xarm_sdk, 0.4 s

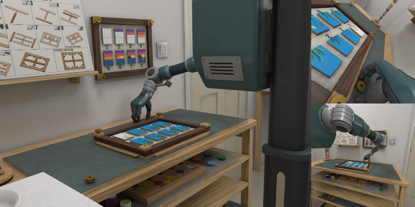R 613 -183 28, 1 0 -100, 0 100 0, 35, tips 15 22 124, 23 72 126, 6 72 126, -10 40 66, -22 39 59. Base. Camera -318 698 357, 68 -71 -19, -73 -69 -4
arm.set_servo_cartesian([613.1, -183.1, 27.9, -179.9, 0.3, 179.8])
arm.set_gripper_position(309)
arm.move_thumb(14.7, 22.0, 124.4)
arm.move_index(23.3, 71.9, 125.7)
arm.move_middle(6.4, 71.8, 125.5)
arm.move_ring(-10.0, 39.8, 65.8)
arm.move_little(-21.6, 39.1, 59.4)
base.move(0.0, 0.0, 0.0)

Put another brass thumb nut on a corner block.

arm.set_servo_cartesian([613.0, -183.1, 28.0, -179.9, 0.3, 179.8])
arm.set_gripper_position(163)
arm.move_thumb(14.8, 29.5, 124.4)
arm.move_index(23.4, 61.4, 125.7)
arm.move_middle(6.3, 62.1, 125.6)
arm.move_ring(-10.0, 39.8, 66.0)
arm.move_little(-21.4, 38.7, 59.0)
